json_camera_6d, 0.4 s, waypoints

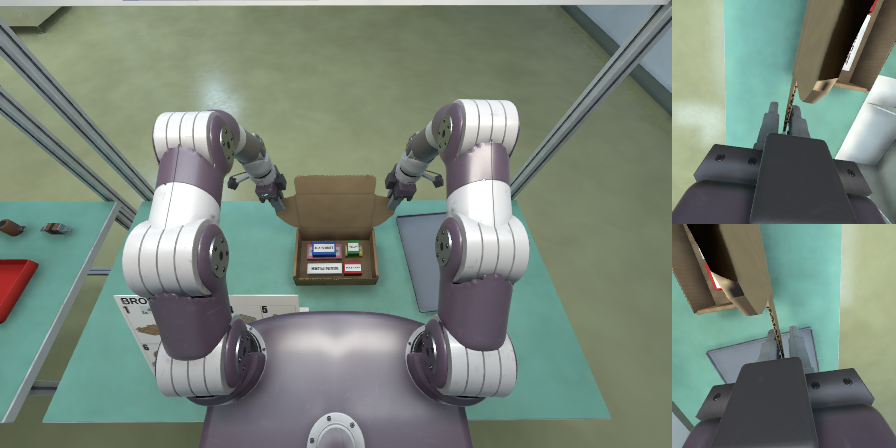R 171 -66 847, -16 52 84, -2 -85 53, 17. L -172 -61 843, 16 53 83, 2 84 -54, 18. Base. Head 0 58. Camera 880, 0 -53 -85
{"right": {"position": [0.171, -0.066, 0.847], "rotation": [-0.986, -0.070, -0.150, -0.020, -0.850, 0.526], "gripper": 0.017}, "left": {"position": [-0.172, -0.061, 0.843], "rotation": [0.987, -0.100, -0.125, 0.017, 0.843, -0.538], "gripper": 0.018}, "base": [0.000, 0.000, 0.000], "head": [0.001, 1.013]}

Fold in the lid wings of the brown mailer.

{"right": {"position": [0.170, -0.060, 0.841], "rotation": [-0.984, -0.145, -0.102, 0.071, -0.849, 0.524], "gripper": 0.006}, "left": {"position": [-0.171, -0.054, 0.837], "rotation": [0.982, -0.173, -0.080, 0.104, 0.840, -0.532], "gripper": 0.007}, "base": [0.000, 0.000, 0.000], "head": [0.001, 1.011]}
